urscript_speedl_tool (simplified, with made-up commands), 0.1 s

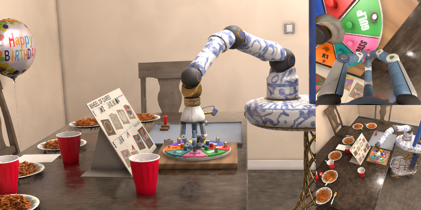R 111 453 1824, 1 100 0, -15 0 -99, 11, tips 0 -13 146, 12 7 146, -11 6 146. Base. Camera 1292, -1 16 99, 100 5 0

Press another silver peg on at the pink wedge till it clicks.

speedl(in_tool([-0.002, -0.003, 0.029, 0.00, 0.00, 0.00]), a=5)
rq_move(255)
set_thumb([0.000, 0.000, 0.000])
set_index([0.000, 0.000, 0.000])
set_middle([0.000, 0.000, 0.000])
set_base([0.000, 0.000, 0.00])
